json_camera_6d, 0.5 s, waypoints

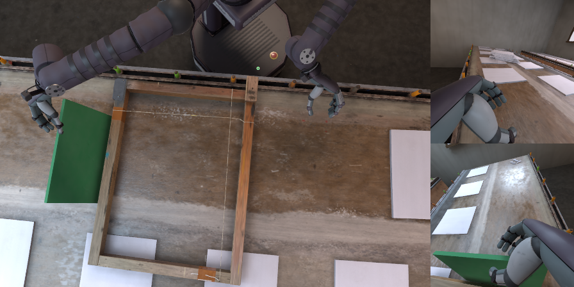R -511 -47 1025, 14 81 57, -88 -17 45, 41, tips 15 14 139, 21 69 140, 4 70 141, -12 66 135, -27 73 120. L 376 -108 1146, 1 80 59, -99 -8 13, 52, tips 15 -8 140, 21 -75 140, 4 -75 140, -13 -76 136, -28 -79 121. Camera 2051, -1 -14 -99
{"right": {"position": [-0.511, -0.047, 1.025], "rotation": [-0.459, 0.563, -0.687, -0.877, -0.166, 0.450], "gripper": 0.041, "thumb": [0.015, 0.014, 0.139], "index": [0.021, 0.069, 0.140], "middle": [0.004, 0.070, 0.141], "ring": [-0.012, 0.066, 0.135], "little": [-0.027, 0.073, 0.120]}, "left": {"position": [0.376, -0.108, 1.146], "rotation": [-0.152, 0.589, -0.794, -0.988, -0.078, 0.131], "gripper": 0.052, "thumb": [0.015, -0.008, 0.140], "index": [0.021, -0.075, 0.140], "middle": [0.004, -0.075, 0.140], "ring": [-0.013, -0.076, 0.136], "little": [-0.028, -0.079, 0.121]}}

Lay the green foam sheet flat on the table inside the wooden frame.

{"right": {"position": [-0.461, 0.005, 1.034], "rotation": [-0.292, 0.578, -0.762, -0.951, -0.093, 0.294], "gripper": 0.032, "thumb": [0.015, 0.016, 0.139], "index": [0.021, 0.066, 0.141], "middle": [0.004, 0.065, 0.141], "ring": [-0.013, 0.062, 0.136], "little": [-0.027, 0.067, 0.120]}, "left": {"position": [0.375, -0.108, 1.146], "rotation": [-0.161, 0.588, -0.793, -0.987, -0.083, 0.140], "gripper": 0.053, "thumb": [0.015, -0.007, 0.139], "index": [0.021, -0.076, 0.140], "middle": [0.004, -0.076, 0.140], "ring": [-0.013, -0.076, 0.136], "little": [-0.028, -0.078, 0.121]}}
